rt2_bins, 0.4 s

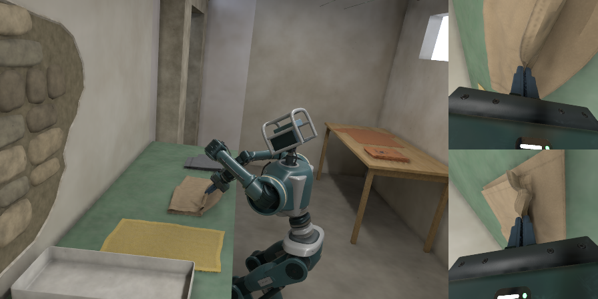R 487 -178 65, 61 28 -74, -72 -19 -67, 2. L 447 40 57, 61 29 -74, -70 -26 -67, 2. Base. Camera -362 1502 866, 43 -85 -31, -87 -47 10

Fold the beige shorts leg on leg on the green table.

0 120 124 118 139 104 128 255 121 124 121 141 105 125 255 128 128 128
